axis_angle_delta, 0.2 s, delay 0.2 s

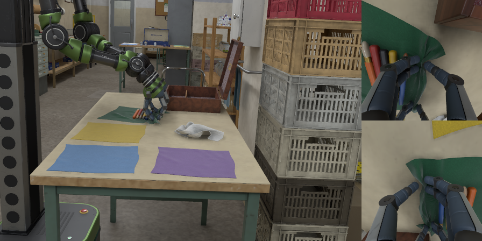R 544 -122 873, 12 0 -99, -99 9 -12, 11, tips 0 -15 145, 12 13 147, -12 13 147. L 547 34 873, 11 0 -99, 99 3 11, 9, tips 0 14 145, 12 -12 146, -12 -12 146. Base. Camera 666 -1804 1286, -1 97 -25, 100 2 5

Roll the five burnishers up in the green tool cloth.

right position: 0.9 -0.1 0.0; rotation: 0.07 -0.92 -0.40 3.7; gripper: 2.2; thumb: 0.0 -0.5 0.0; index: 0.0 0.6 0.0; middle: 0.0 0.6 0.0
left position: 1.1 -0.2 0.0; rotation: 0.07 -0.98 -0.17 3.4; gripper: 2.4; thumb: 0.0 0.7 0.0; index: 0.0 -0.9 0.0; middle: 0.0 -0.7 0.0
base: 0.0 0.0 0.0
